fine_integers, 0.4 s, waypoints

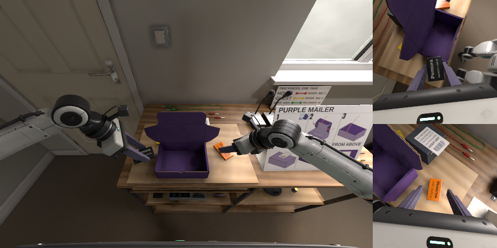R 467 -195 85, 42 25 -87, 51 -86 0, 81. L 394 166 146, 11 -36 -92, -88 -47 8, 51. Base. Head 0 47. Camera 150 0 572, 68 0 -73, 0 -100 0
46692,-19501,8534,-28099,-7704,-7355,8060,39354,16593,14557,24557,-14440,4161,5105,0,0,0,17,8198

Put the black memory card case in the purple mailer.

46801,-19405,8533,-28095,-7672,-7418,8060,39462,8667,14824,27916,-7976,5411,4121,7,1,0,5,8194
